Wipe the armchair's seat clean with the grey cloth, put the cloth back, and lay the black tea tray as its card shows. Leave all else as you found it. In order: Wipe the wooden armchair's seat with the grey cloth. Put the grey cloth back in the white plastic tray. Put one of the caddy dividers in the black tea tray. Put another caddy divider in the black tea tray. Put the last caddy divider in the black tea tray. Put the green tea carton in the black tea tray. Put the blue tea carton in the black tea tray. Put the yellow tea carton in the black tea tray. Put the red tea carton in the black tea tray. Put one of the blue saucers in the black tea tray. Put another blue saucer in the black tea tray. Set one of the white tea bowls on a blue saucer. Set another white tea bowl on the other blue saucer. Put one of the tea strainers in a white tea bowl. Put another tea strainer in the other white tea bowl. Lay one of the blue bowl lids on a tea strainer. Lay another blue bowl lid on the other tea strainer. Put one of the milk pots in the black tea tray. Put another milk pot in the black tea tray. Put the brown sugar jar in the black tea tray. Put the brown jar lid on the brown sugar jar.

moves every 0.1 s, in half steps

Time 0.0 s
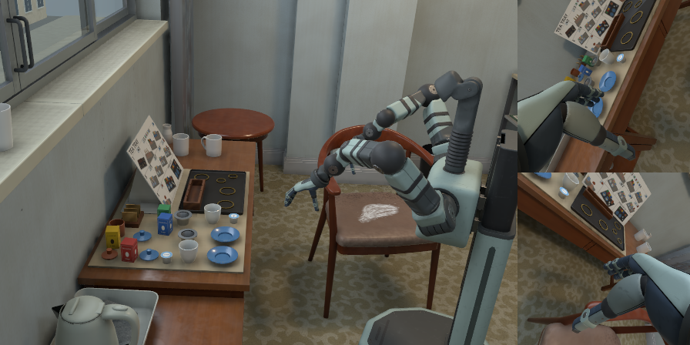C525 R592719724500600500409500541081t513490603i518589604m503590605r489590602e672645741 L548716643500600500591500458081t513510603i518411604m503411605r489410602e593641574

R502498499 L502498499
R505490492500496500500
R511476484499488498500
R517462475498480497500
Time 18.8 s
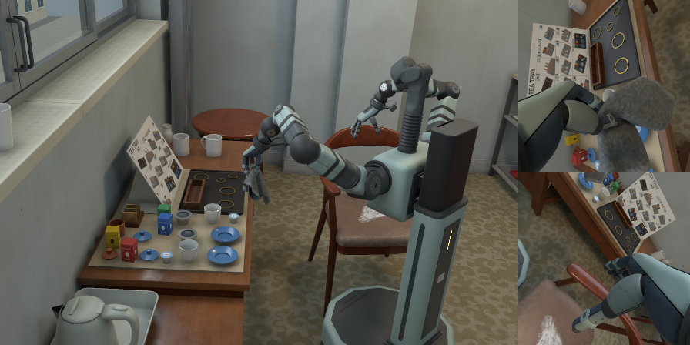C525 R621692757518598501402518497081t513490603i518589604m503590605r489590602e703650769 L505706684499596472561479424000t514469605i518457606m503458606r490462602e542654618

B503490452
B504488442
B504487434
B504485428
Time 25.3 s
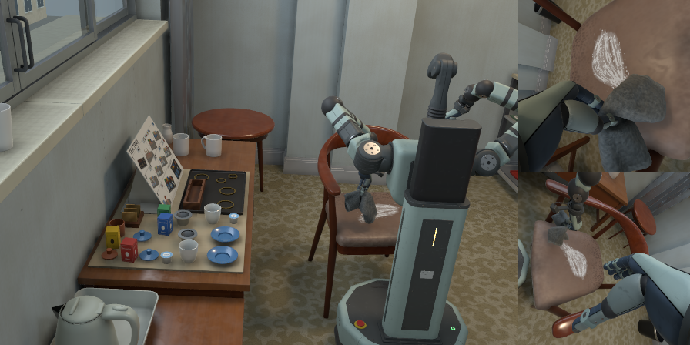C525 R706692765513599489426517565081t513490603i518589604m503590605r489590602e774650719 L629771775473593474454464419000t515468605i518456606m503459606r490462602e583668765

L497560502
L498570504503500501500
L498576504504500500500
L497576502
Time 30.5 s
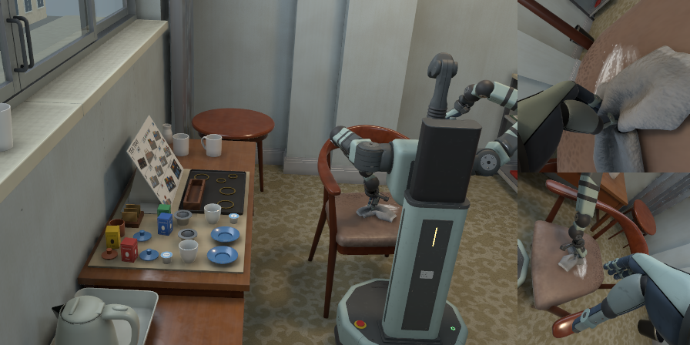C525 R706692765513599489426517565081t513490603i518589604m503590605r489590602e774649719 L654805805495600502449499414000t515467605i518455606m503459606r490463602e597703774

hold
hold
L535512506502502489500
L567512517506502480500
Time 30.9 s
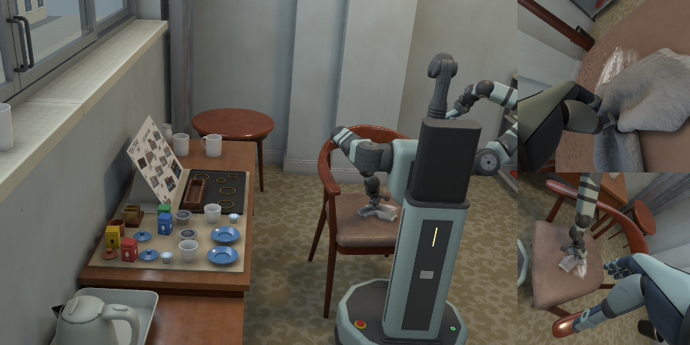C525 R706692765513599489426517565081t513490603i518589604m503590605r489590602e774649719 L656805806498600503449502414000t515467605i518455606m503459606r490463602e598704774

L585512522507502477500e535542499
L585514522507500477500e538546497
L583514523507500477500e542546495
L585514522507502477500e547548492
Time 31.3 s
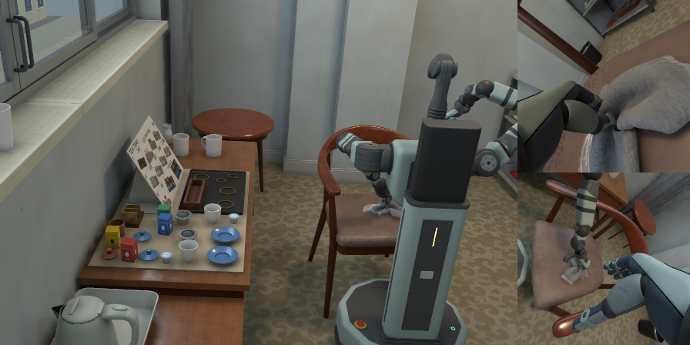C525 R706692765513599489426517565081t513490603i518589604m503590605r489590602e773650719 L674804812514599509450514415000t515467605i518455606m503459606r490463602e605711774

L585514522507502477500
L580516525509500477500
L552514541513500487500
L516514551514500496500
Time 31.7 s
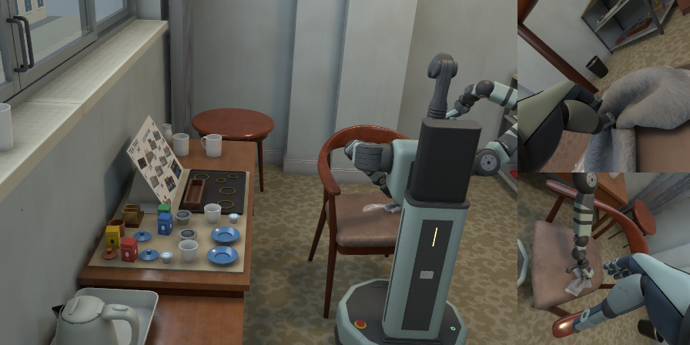C525 R706692765513599489426517565081t513490603i518589604m503590605r489590602e774650719 L689804819527595516453527416000t515467605i518455606m503459606r490463602e615718772

L469514536510498508500
L432514508503498517500
L410514486498498523500e450476508
L406514472492498524500
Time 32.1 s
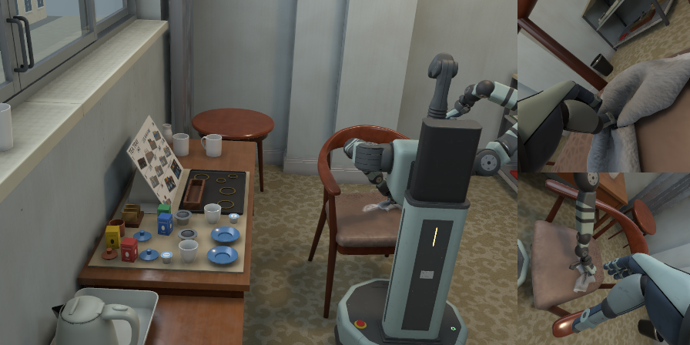C525 R707692765513599489426517565081t513490603i518589604m503590605r489590602e774650719 L679804823519596520451526417000t516466604i519454607m503459606r490463602e611715773

L409514468490498525500
L409514468490500525500
L408514466490500525500
L408512466490498525500
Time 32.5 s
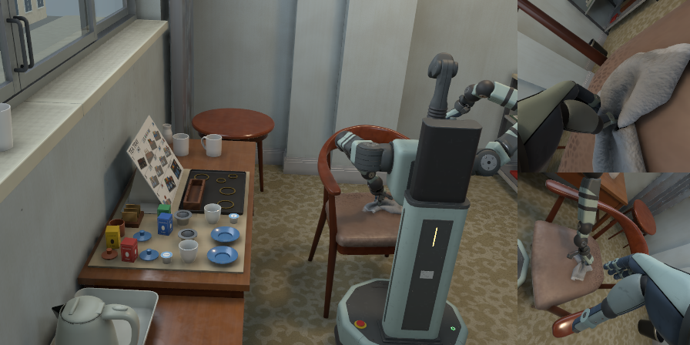C525 R706692765513599489426517565081t513490603i518589604m503590605r489590602e774650719 L662805817503599514449514415000t516466604i519454606m503459606r490463602e602707774

L408510466492498524500
L409510465492500524500e462480496
L409510465490500525500e461482494
L414508472492498524500
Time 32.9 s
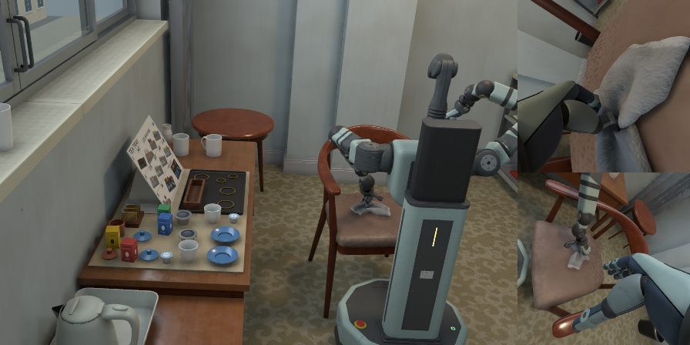C525 R706692765513599489426517565081t513490603i518589604m503590605r489590602e774650719 L646805812489599510448503414000t516466604i519454606m503459606r490463602e594702773

L437508502499498517500
L470508535509500506500
L513508551512502497500
L547508548513504487500
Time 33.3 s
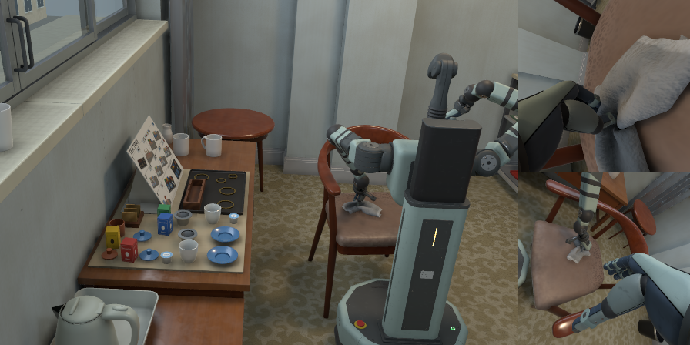C525 R706692765513599489426517565081t513490603i518589604m503590605r489590602e773650719 L638805816481597513449501414000t516466604i519455606m503459606r490463602e593701773

L569510539512504481500
L579510531508502479500
L584510525507502477500
L586512524507504477500e538546497
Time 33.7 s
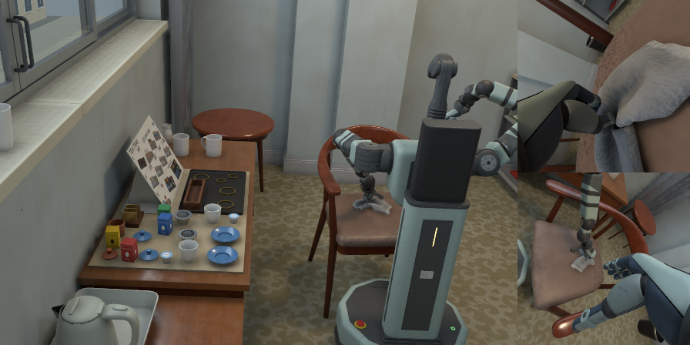C525 R706692765513599489426517565081t513490603i518589604m503590605r489590602e773650719 L653805824495598520449515415000t515466604i518454606m503459606r490463602e601707774

L587512521507504477500
L585512522507504477500
L585512522507504477500
L585512522507502477500
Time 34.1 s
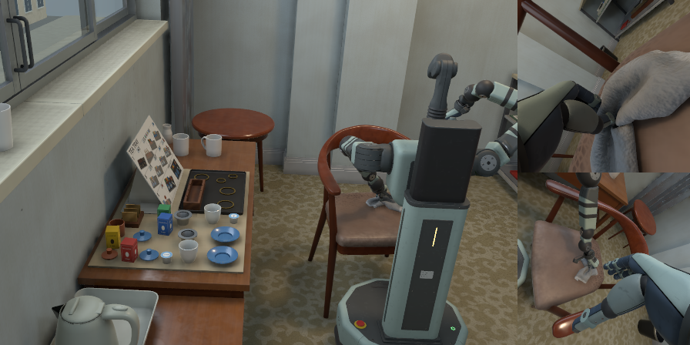C525 R706692765513599489426517565081t513490603i518589604m503590605r489590602e773650719 L671804830511596526450528418000t515466604i518454607m503459606r490463602e609714773

L581514520506502480500
L569510516505504482500
L542490507504502488500
L518464498
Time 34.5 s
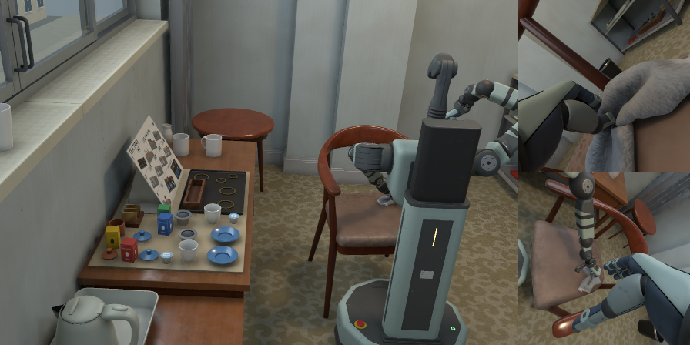C525 R706692765513599489426517565081t513490603i518589604m503590605r489590602e773650719 L684804834522593529453536420000t515466604i518454607m503459606r490463602e618721771

L503432498499500498500e473450517
L494412494
L481412481495500503500
L469424465491500508500
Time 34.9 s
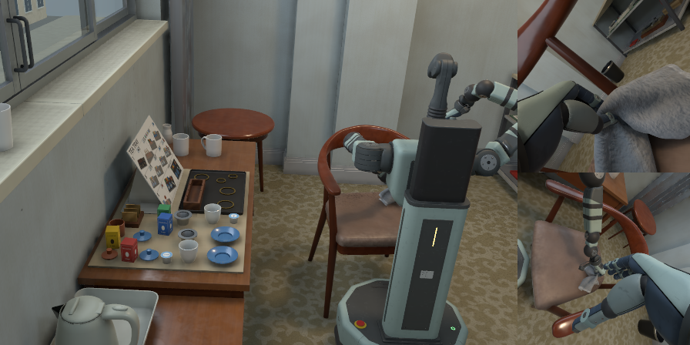C525 R706692765513599489426517565081t513490603i518589604m503590605r489590602e774650719 L683788833522594528453535419000t516466604i519454606m503459606r490463602e611707775

L454442449487500513500
L441462436484500515500
L435476430480500517500
L434482428480500517500
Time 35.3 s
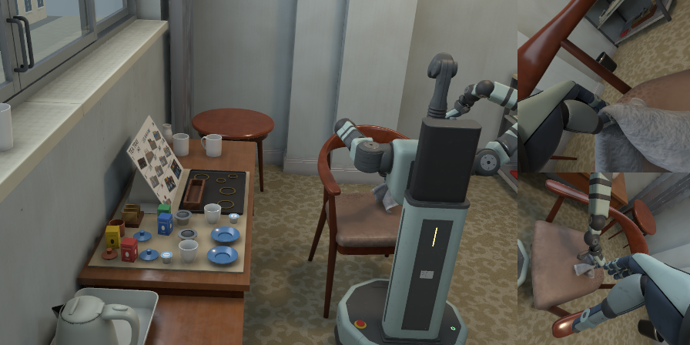C525 R706692765513599489426517565081t513490603i518589604m503590605r489590602e774650719 L672780820512598517450521416000t516466604i519455606m503459606r490463602e600693775

L434484428480500517500e455460488
L434484428478500518500e458462486
L434482428478498518500
L436482429480498517500
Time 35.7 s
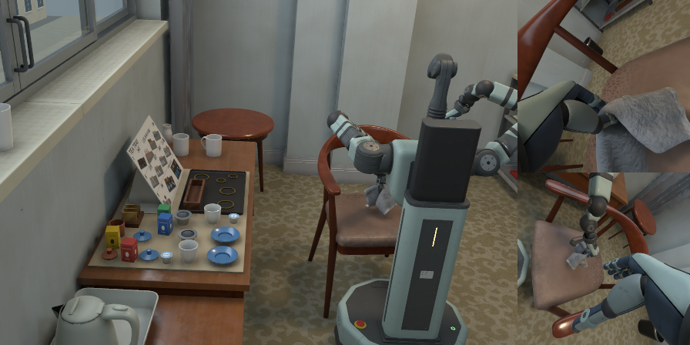C525 R706692765513599489426517565081t513490603i518589604m503590605r489590602e774650719 L658776805499600503449502414000t516466604i519455606m503459606r490463602e591684772

L435484427481500519500
L434486428481500519500
L434484428478500518500
L435484430478500518500
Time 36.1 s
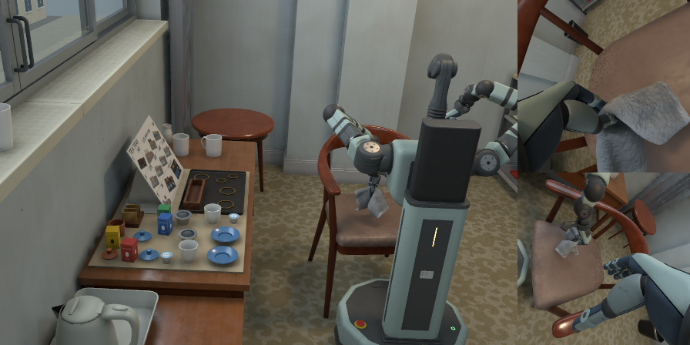C525 R706692765513599489426517565081t513490603i518589604m503590605r489590602e774650719 L645774791488599491449486415000t516466604i519455606m503459606r490463602e586676768

L436484429480498517500
L438486432482498516500e479476482
L450488444484500515500e480484487
L463492460488500510500
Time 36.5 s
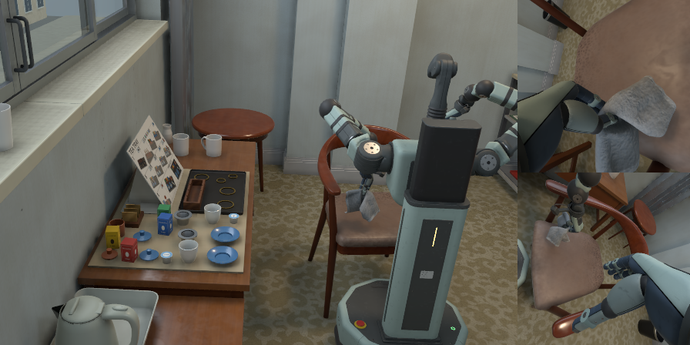C525 R706692765513599489426517565081t513490603i518589604m503590605r489590602e774650719 L632771777477595478453469418000t516466604i519455606m503459606r490463602e581670764

L481496477494500506500
hold
hold
L500498500498500501500
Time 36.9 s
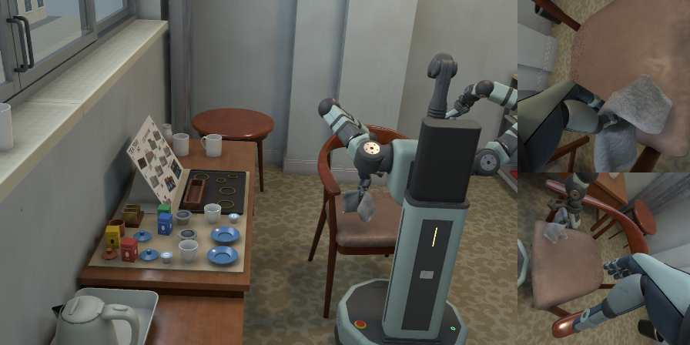C525 R706692765513599489426517565081t513490603i518589604m503590605r489590602e774650719 L628770772473593474454464419000t516466604i519455606m503459606r490463602e580670764

hold
hold
hold
hold
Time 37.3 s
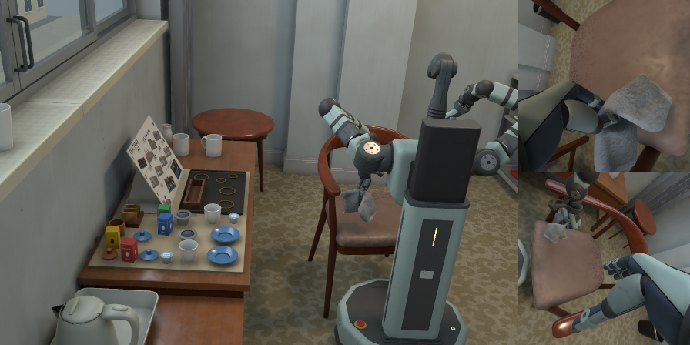C525 R706692765513599489426517565081t513490603i518589604m503590605r489590602e774650719 L628770772473593474454463419000t516466604i519455606m503459606r490463602e580669764

hold
L503478508
L503452517
L505422523
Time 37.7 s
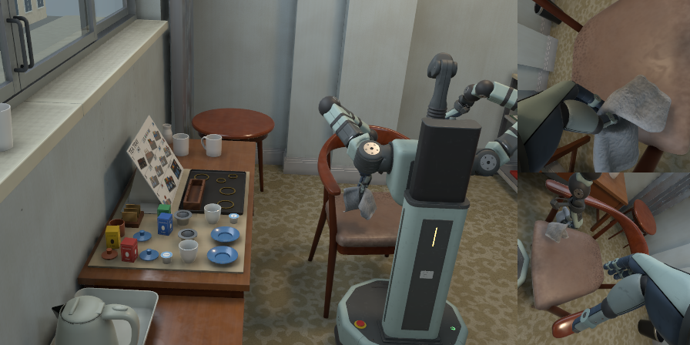C525 R706692766513599489426517565081t513490603i518589604m503590605r489590602e774650719 L629765774473593474454463419000t516466604i519455606m503459606r490463602e580666762

L505402523
L503390519
L503388512e482446450
L502386506
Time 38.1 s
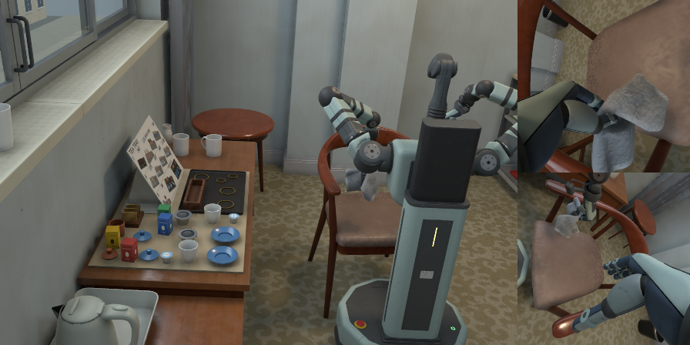C525 R706692765513599489426517565081t513490603i518589604m503590605r489590602e774650719 L630744778472593474454464419000t516466604i519455606m503459606r490463602e578653752

L500386500499500498500
L498386494
L500386488
L498386485
